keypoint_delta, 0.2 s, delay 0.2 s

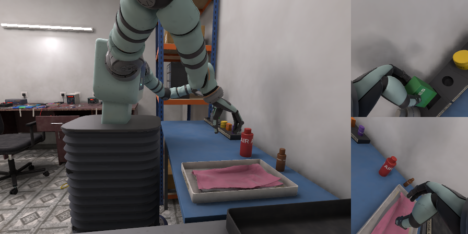R 170 157 588, 0 100 0, 100 0 8, 49, tips 12 9 104, 18 70 105, 4 70 105. L 297 188 1270, 0 100 0, -99 0 -10, 25, tips 13 -18 104, 17 -56 105, 3 -55 106. Base. Camera 308, 0 19 98, 100 -1 0

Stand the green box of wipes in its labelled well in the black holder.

R500500500495500499504500500t500500500i500500500m500500500 L501512503514500501484500499t500488497i500508498m500506498 B500500500
